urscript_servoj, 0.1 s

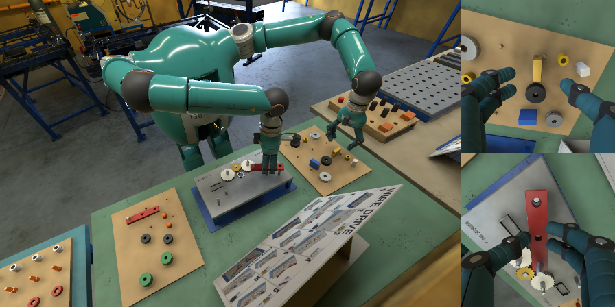R joints 112 21 -93 71 111 -77 99, 464 73 118, 0 -1 -100, 87 -49 1, 17, tips 0 -17 145, 12 17 146, -12 17 147. L joints 86 79 -85 90 -80 77 38, 483 387 77, 0 0 -100, 99 17 0, 52, tips 0 35 145, 12 -35 147, -12 -34 147. Torso joints 485. Base. Camera 809 -193 650, -62 26 -74, 46 89 -7
servoj([1.9572, 0.3588, -1.6217, 1.2476, 1.9303, -1.3518, 1.7344]) # right
rq_move(221) # right
set_thumb([0.000, -0.017, 0.145]) # right
set_index([0.012, 0.017, 0.146]) # right
set_middle([-0.012, 0.017, 0.147]) # right
servoj([1.4938, 1.3727, -1.4783, 1.5650, -1.4031, 1.3433, 0.6602]) # left
rq_move(149) # left
set_thumb([0.000, 0.035, 0.145]) # left
set_index([0.012, -0.035, 0.147]) # left
set_middle([-0.012, -0.034, 0.147]) # left
set_torso([0.485])
set_base([0.000, 0.000, 0.0000])

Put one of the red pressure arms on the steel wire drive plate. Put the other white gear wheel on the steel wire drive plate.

servoj([1.9506, 0.3568, -1.6238, 1.2486, 1.9247, -1.3463, 1.7343]) # right
rq_move(251) # right
set_thumb([0.000, -0.005, 0.140]) # right
set_index([0.012, 0.008, 0.143]) # right
set_middle([-0.012, 0.007, 0.143]) # right
set_middle([-0.012, -0.035, 0.147]) # left
set_base([0.000, 0.000, 0.0001])
